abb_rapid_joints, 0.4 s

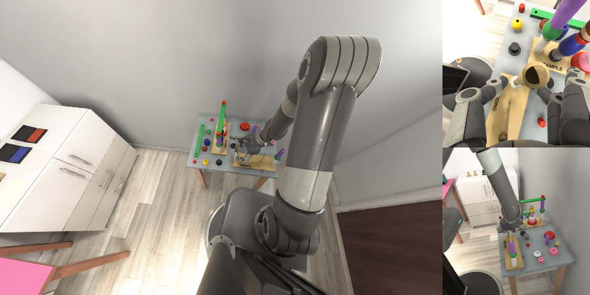R joints -14 36 -5 130 49 47 -82, 395 199 93, -20 49 -85, 92 40 2, 32, tips 0 -29 175, 30 106 171, 0 26 178, -30 104 172. Torso joints 769. Camera 2 177 870, 46 15 -88, 31 -95 0
MoveAbsJ [-14.1,35.5,-5.3,129.9,48.7,46.7,-82.5], vmax, fine, tool0;
g_MoveTo 32.0;
Set_thumb [0.0,-28.9,175.4];
Set_index [30.3,106.5,171.3];
Set_middle [0.0,26.4,178.1];
Set_ring [-30.3,104.2,172.0];
Set_torso [769.4];

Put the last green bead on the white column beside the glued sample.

MoveAbsJ [-15.1,31.5,-6.4,130.7,45.0,49.0,-79.1], vmax, fine, tool0;
g_MoveTo 47.4;
Set_thumb [0.0,-36.6,175.4];
Set_index [30.3,120.7,160.7];
Set_middle [0.0,34.2,178.1];
Set_ring [-30.3,123.2,158.4];
